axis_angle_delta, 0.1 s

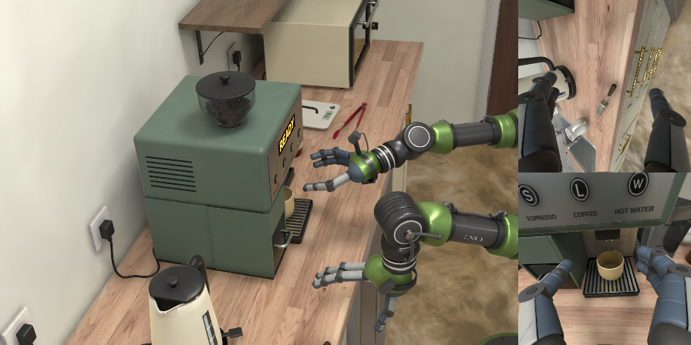R 636 75 158, 96 10 -26, 10 -99 0, 92, tips 0 -55 145, 12 54 147, -12 54 147. L 475 399 101, 63 0 -78, -78 0 -63, 126, tips 0 75 145, 12 -74 147, -12 -74 147. Camera 250 1361 1077, 31 -77 -56, -94 -33 -7

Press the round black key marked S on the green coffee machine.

right position: -1.0 0.6 2.5; rotation: -0.02 0.02 -1.00 3.0; gripper: 9.3; thumb: 0.0 0.0 0.0; index: 0.0 0.0 0.0; middle: 0.0 0.0 0.0
left position: 0.0 0.0 0.0
